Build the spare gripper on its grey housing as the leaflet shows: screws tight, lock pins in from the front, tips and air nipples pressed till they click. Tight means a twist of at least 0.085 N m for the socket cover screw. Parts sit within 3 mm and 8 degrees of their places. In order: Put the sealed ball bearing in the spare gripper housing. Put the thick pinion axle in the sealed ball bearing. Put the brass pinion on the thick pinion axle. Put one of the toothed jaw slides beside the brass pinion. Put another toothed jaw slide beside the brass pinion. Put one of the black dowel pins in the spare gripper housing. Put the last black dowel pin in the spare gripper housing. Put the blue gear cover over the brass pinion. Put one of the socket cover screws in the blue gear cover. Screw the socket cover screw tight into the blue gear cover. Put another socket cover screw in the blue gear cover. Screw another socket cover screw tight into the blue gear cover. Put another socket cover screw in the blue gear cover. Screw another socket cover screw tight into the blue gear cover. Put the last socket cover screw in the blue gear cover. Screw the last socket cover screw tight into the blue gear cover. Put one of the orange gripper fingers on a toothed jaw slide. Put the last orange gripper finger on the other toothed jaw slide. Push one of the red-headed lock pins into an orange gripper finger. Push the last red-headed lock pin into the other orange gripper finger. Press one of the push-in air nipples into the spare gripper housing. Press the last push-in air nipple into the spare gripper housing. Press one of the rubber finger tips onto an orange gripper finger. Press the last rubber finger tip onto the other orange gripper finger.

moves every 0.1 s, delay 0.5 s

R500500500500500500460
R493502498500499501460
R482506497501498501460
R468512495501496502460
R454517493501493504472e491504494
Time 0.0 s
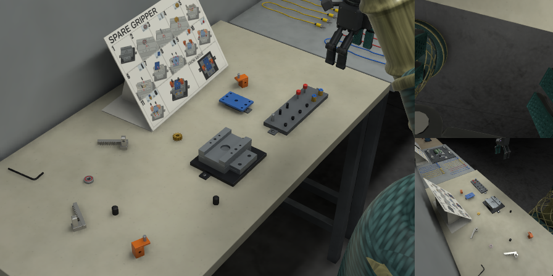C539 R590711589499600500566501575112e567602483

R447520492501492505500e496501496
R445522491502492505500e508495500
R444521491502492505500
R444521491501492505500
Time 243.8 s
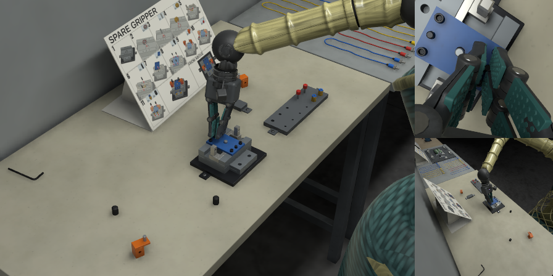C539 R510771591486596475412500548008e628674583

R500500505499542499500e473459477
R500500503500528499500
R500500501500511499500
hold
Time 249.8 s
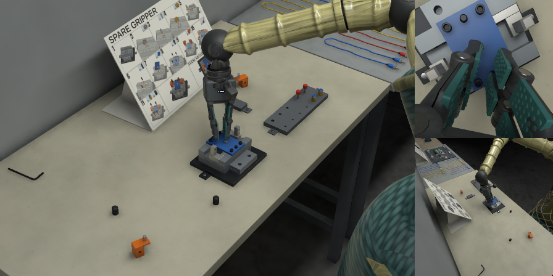C539 R513770591506596471402500478015e621678584

R493501500501552500500e522493498
R494501501500551500500
R494501502500549500500
R495501503500547500500
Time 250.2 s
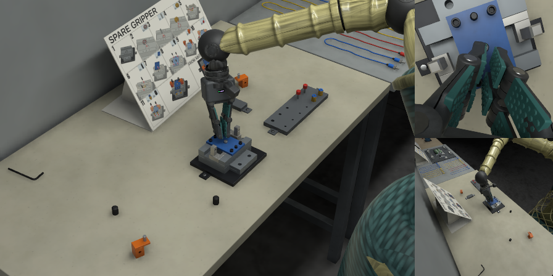C539 R513770591508596472404500471008e620678584

R496501504499546500500e506480492
R497501504499544499500e501477491
R498501505499543499500e493471488
R499501505499542500500e486465484
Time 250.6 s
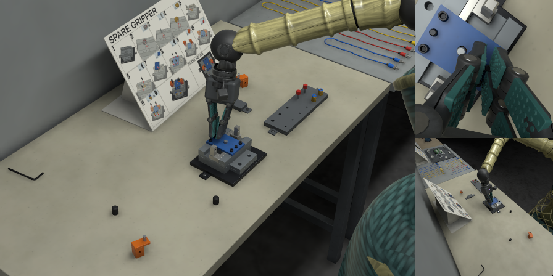C539 R511771591490596473406500534008e628675584

R499501504500541500500e479462481
R500501504500536499500e475464480
R501501502499521499500
hold
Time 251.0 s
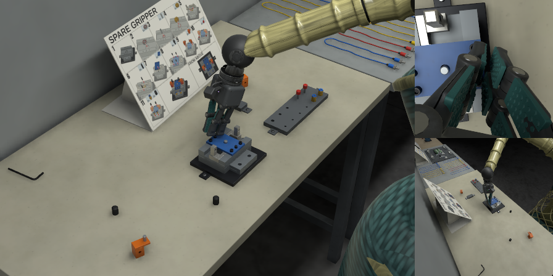C539 R509771593473596488458499591008e631666580

hold
R501500499500500500510
R500500499500500500509
hold
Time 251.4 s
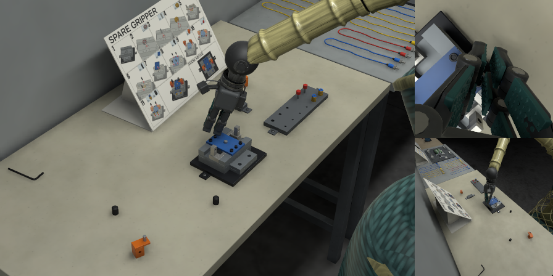C539 R508771595470595504510499599008e623650572

hold
hold
R499500497500487500500
R499500495500470500500
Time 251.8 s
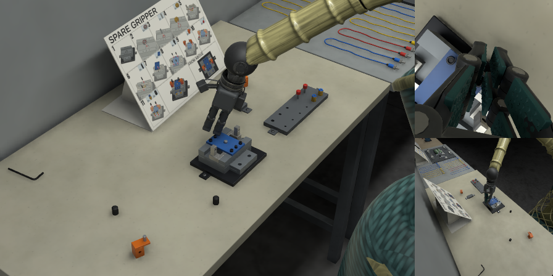C539 R508771596471596506522500598008e622648571

R501500495500461500500e526545523
R501500495500458500500e521545521
R502500495500458500500e511536515
R502499494500457500500e502528511
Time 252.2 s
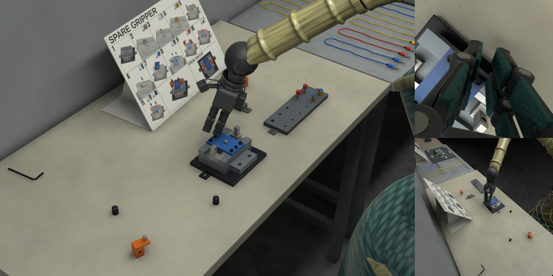C539 R509771596471596506522500598016e622648571

R502499494500456500500e496524509
R504500496499455500500
R505501497499453500500
R505500497500451500500
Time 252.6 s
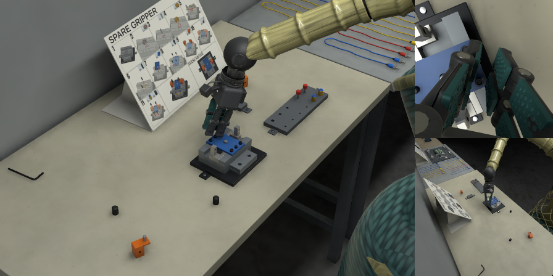C539 R509771594472596493476500597017e631664580

R506500497500448500500e481510503
R506501499500449500483e481509502
R504502500500467500500e486505501
R502501500500488500500
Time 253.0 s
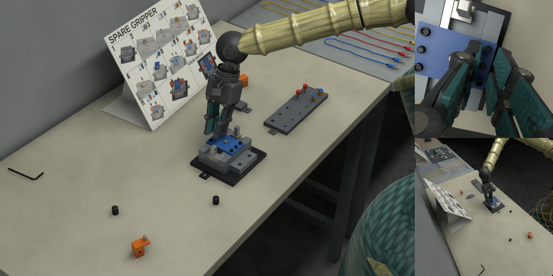C539 R510770592485596476416501555017e630675584

hold
R500501499500502499500
R497501498500520499500
R495501498500540500500
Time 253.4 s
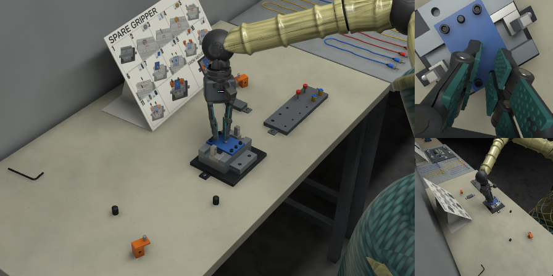C539 R513770591506596471402500481017e622679585

R494501499500549500500e520493498
R494501500500550499500e519493498
R494501501500549499500e516489496
R494501502500549500500e513484494
